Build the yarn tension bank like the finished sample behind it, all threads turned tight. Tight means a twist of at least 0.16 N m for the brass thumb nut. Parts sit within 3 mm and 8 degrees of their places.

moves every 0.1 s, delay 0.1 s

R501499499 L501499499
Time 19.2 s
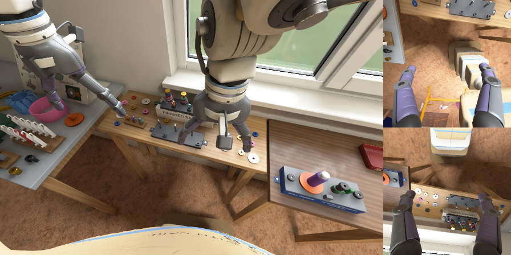C552 R513572296500600500401500513126t500426646i500574647e564489279 L443560311500600500599500487126t500575646i500426647e399482279

B502502499
B508508496
B516516493
B524524489
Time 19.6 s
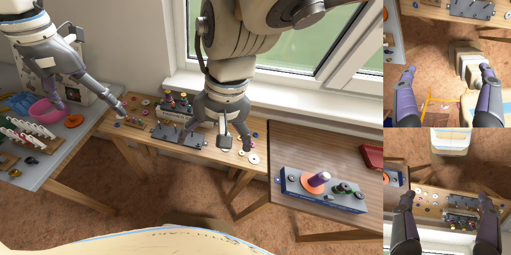C552 R512572296500600500401500513126t500426646i500574647e564489279 L443560312500600500599500487126t500575646i500426647e398482279

B532530486
B538535483
B541539481
L501498497 B544543480
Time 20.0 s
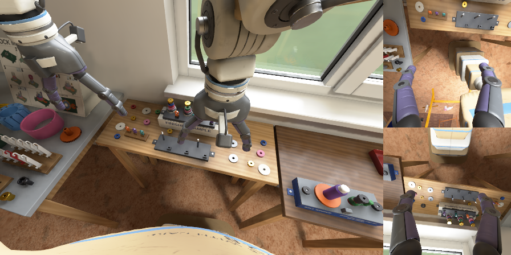C552 R512572296500600500401500513126t500426646i500574647e564489279 L443560312500600500599500487126t500575646i500426647e398482279

B545543480
B545542480
B542540481
B537535483
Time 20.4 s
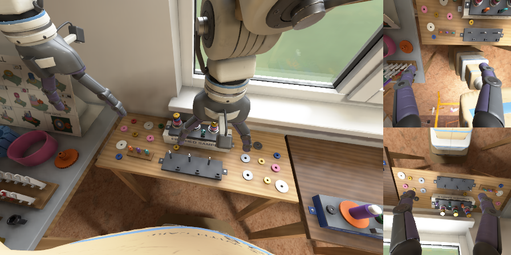C552 R513572296500600500401500513126t500426646i500574647e566489277 L443560311500600500599499487126t500575646i500426647e400482275

B532531485
B525524489
B517517492
B509509496
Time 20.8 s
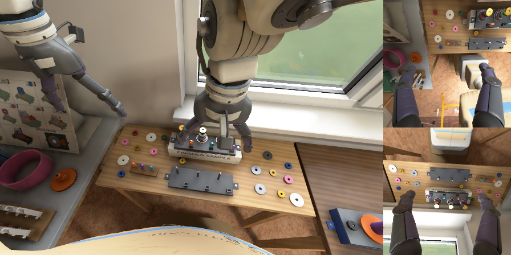C552 R513572295500600500401500513126t500426646i500574647e565488278 L444560311500600500599500487126t500575646i500426647e399482278

hold
hold
R501499498
hold
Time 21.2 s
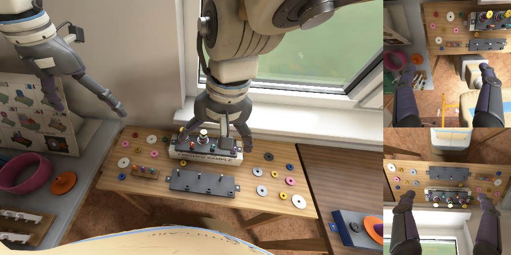C552 R513572295500600500401500513126t500426646i500574647e564488279 L444560311500600500599500487126t500575646i500426647e398482279

hold
hold
hold
hold
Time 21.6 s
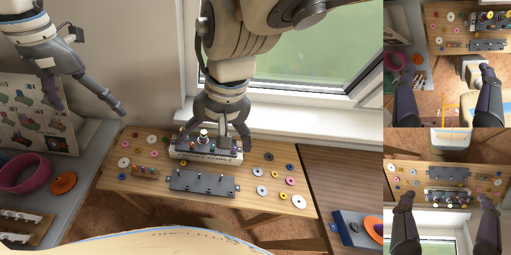C552 R513572296500600500401500513126t500426646i500574647e564489279 L443560311500600500599500487126t500575646i500426647e399482279

R501501499e500513509 L501501499e497513512
R500506499e500532519 L501506499e493530524
R501509500e500536519 L500509500e495530520
R501506499e499522510 L500506499e499516509
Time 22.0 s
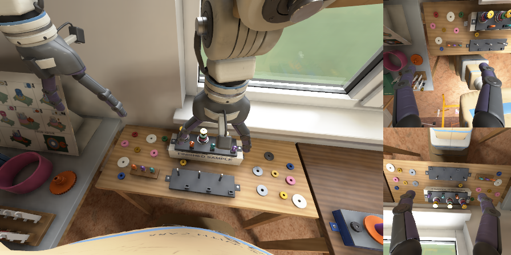C552 R512572296500600499401500513126t500426646i500574647e564496284 L443560311500600500599499487126t500575646i500426647e396488285

hold
hold
hold
hold
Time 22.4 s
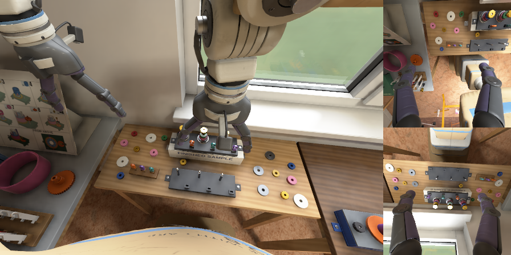C552 R512572295500600500401500513126t500426646i500574647e564497285 L443560311500600500599500487126t500575646i500426647e396488285

hold
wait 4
L501498499
hold
hold
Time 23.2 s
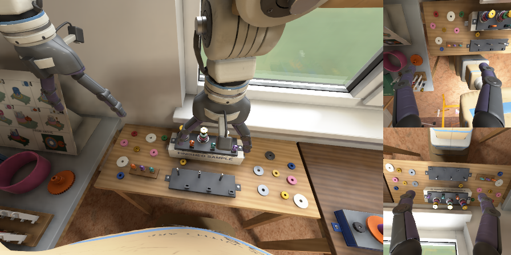C552 R512572295500600500401500513126t500426646i500574647e564497285 L443560311500600500599500487126t500575646i500426647e396488285

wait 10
R502499499500499500500t500501500i500499500 L501500498500499500500t500499500i500501500
R507502498500496500500t500512500i500488500e506497499 L501505498500495500500t500488500i500512500e500501500
R514506497500492500500e513494497 L500511498500490500500e499500499
R520509496500487500500t500511499i500489499e519492496 L499516497500486500500t500489500i500511500e497502500
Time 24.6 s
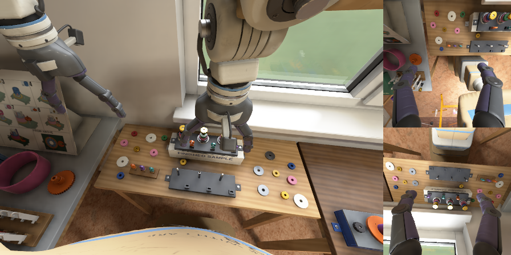C552 R515574295500600500400500507112t500435647i500564647e567495284 L443563311500600500600500495113t500565646i500435647e396488284

R525511496500484500500t500507499i500490499e522490494 L498519496500483500500t500493499i500510499e495507503
R527512496500482500500t500506500i500489500e524492494 L497521496501482500500t500494500i500511500
R527512496500482500500t500505500i500488500e524498497 L498522497501482500500t500495500i500511500
R527512495500482500500t500506500i500488499 L498522497500481500500t500494500i500512500
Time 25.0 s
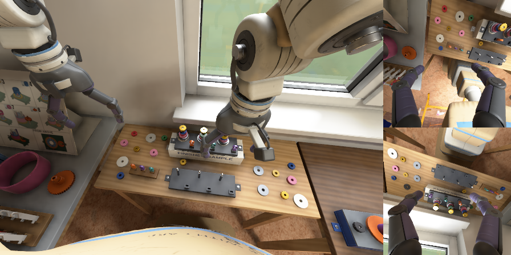C552 R524578294500600500401500485095t500442646i500554647e574493282 L442571310500600500599500517095t500558646i500446647e394491286

R526512496500482500500t500507500i500488495 L498521497500482500500t500493500i500512496
R527512496500482500500t500508500i500488489 L498521496500482500500t500492500i500512492
R527513495500482500500t500508500i500487485 L498521496500482500500t500492500i500514485
R527513495500482500500t500508497i500495493 L498521497501482500500t500492497
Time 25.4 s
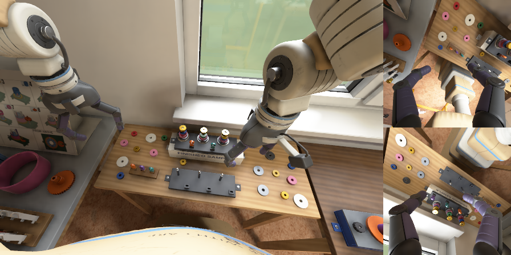C552 R537585292500600500410500456067t500452646i500535637e587496282 L440582309500600499589500546068t500548646i500464639e392498290

R526512496500482500500t500508494i500496494 L498521497501482500500t500492494i500503493
R527512496500482500500t500508491 L497521497500482500500t500492491i500501497
R527512496500482499500t500510487i500498497 L497521497500482500500t500490489
R527513496500482499500t500510494i500497499e520507495 L498521496500481500500t500490493i500503499e501510507
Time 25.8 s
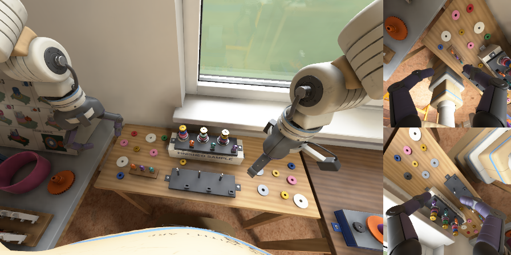C552 R547590291500600500423500436053t500462639i500532631e595498281 L439591309500600500575500566054t500539639i500468631e391502292

R526513496500482500500t500510500i500486494e521507494 L498521496500481500500t500488499i500514494
R526512496500482500500t500498503i500500499 L497521497501482500500t500502501i500500499
R527512496500482500500t500498496i500503501 L497522497501482500500t500502496i500497501
R527512496500482500500t500498495 L497521497500482500500t500503496
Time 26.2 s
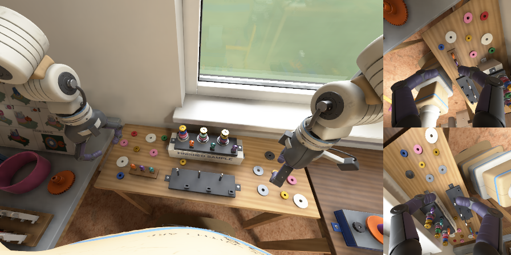C552 R558596290500600500443500418040t500469636i500525628e604502279 L438600308500600500554500584039t500531635i500475629e391507295

R527513496500482499500 L498520497500483500500
R526513495501482499500t500501498 L498516497500486500500t500499498i500499500
R526512495501482500500 L498512498500489500500
R526512496500482500500 L499505498t500500499
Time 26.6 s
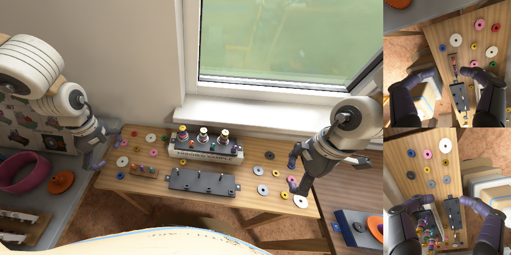C552 R569602288500600500467500406046t500469630i500531631e613507274 L437609307500600499533501594045t500532631i500469631e391513298

R526512496500482500500
R526512496500482500500
R524511496500484499500
R518509497501487499500
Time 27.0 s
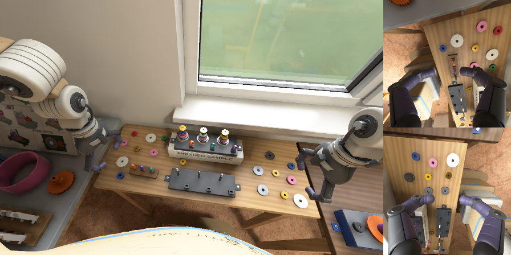C552 R581608287500600499495499400045t500469630i500531631e624514267 L436610307500600500531500595045t500532630i500469631e390514298

R512505498501491500500
R506501498500496500500
L500499499
hold
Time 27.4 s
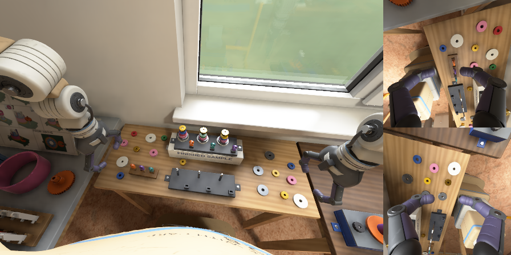C552 R585610287500600500504500400045t500469630i500531631e627516264 L436610307500600500531500595045t500532630i500469631e390514298

hold
hold
hold
R499498499 L500498499
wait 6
R502504497500496502500t500497502i500503502 L498504501500500498500t500503503i500497503
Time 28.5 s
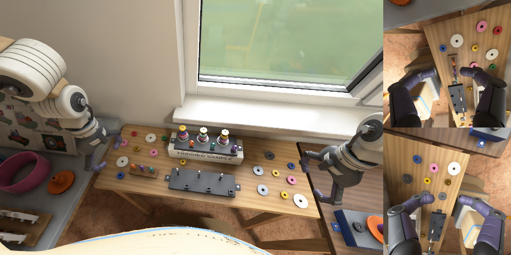C552 R584610287500600500504500400045t500469630i500531631e627516265 L437610307500600500531500595045t500532630i500469631e390514298

R505511496500493505500 L497512504499500495500
R508518495499490509500t500497502 L495522508497501490500
R510523494499487511500 L493531512495502486500e474536487
R510525493498486511500 L491537514495502484500
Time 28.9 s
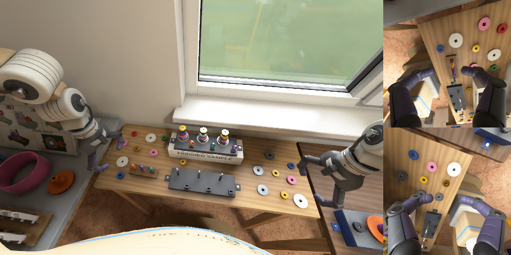C552 R587616285490599498516499401051t500466632i500533633e631521260 L435617310511599496532501595051t500535633i500466633e385520296

R510525494498486511500e511525484 L490538515495501484500
R511525494497486511500e508523489 L490535514496501486500
R512526493497486511500 L491529512497501488500e496527497
R511524494497486510500e500516502 L494519508498501491500
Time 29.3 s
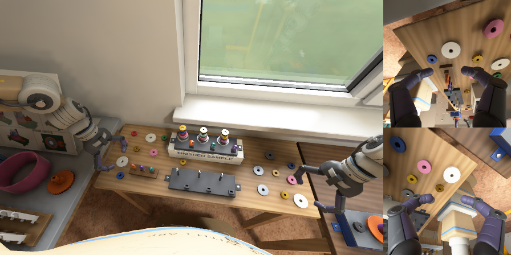C552 R591627283475596490535499407051t500465632i500533633e637531252 L432632316531594487534501594051t500534633i500466634e378533292

R510524494496486509500e497519509 L496512504499500494500
R507518495496489507500 L499505501
R505511496498493505500
R502505498 L500499499
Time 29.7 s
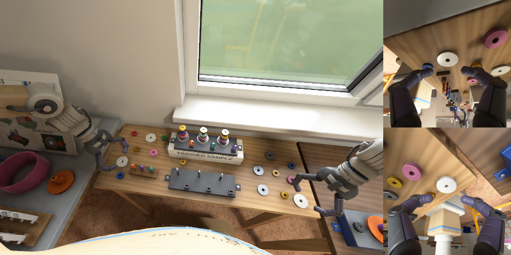C552 R594636280466592479552499414051t500465632i500533633e636538254 L431637318538592486535500594051t500534633i500466634e378539292

hold
R500499499500500500500
hold
hold
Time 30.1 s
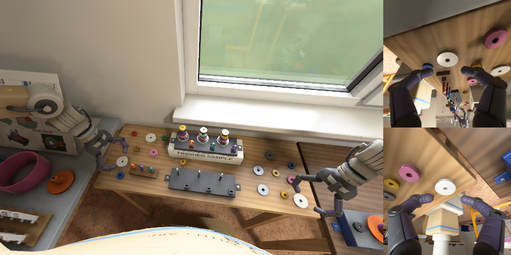C552 R595637280465591478553500415051t500465632i500533633e635538255 L431637318538592486535500594051t500534633i500466634e378539292

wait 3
R498502500 L501503499500500499500
R497507500500499500500 L501507499
R497512500 L501512499
R498513500 L501513500
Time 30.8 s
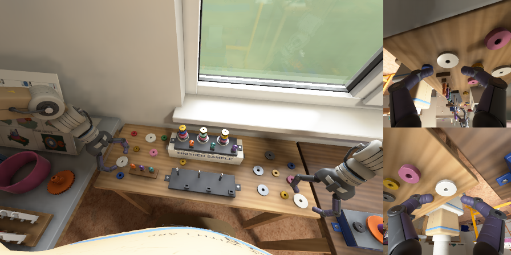C552 R594639280465591478553500415051t500465632i500533633e635539256 L431639318538591486535500594051t500534633i500466634e378540292

R498511499 L501511499
R499506499 L500506499
R500502499 L500502499
hold
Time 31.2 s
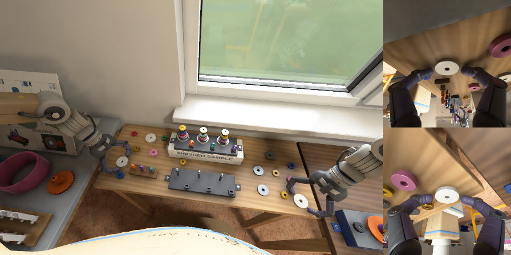C552 R594644280465591478554500416052t500466632i500534633e634542258 L432644318539591486535500594051t500535633i500466633e380543293

hold
R501501499t500506498i500495498 L499502499t500495497i500505497
R501502499
Li500505498
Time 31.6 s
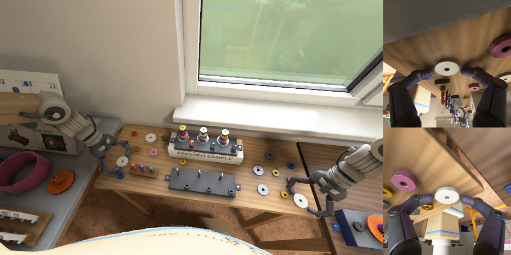C552 R594644280466591478554500416047t500468631i500532631e634542258 L432644318538591486535500594047t500532631i500468632e380543293

R500500499i500495500 Li500505500
Rt500507499i500495499 Li500505500
Rt500514495i500483493 Lt500503502i500501500
Rt500521491i500473486 Lt500495500i500511496
Rt500521489i500470483 Lt500486496i500521490
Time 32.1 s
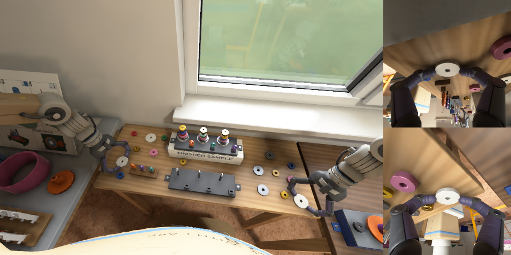C552 R594644280466591478554500416040t500473630i500529630e634542258 L432644318538591486535500594042t500531630i500472630e380543293

Ri500470484 L500500499t500480492i500528484
R500498499 L500499499t500482493i500525487
R500492499 L500493499t500479490i500529485
R497483499500501500500t500519490i500472486 L500484498t500479489i500529484
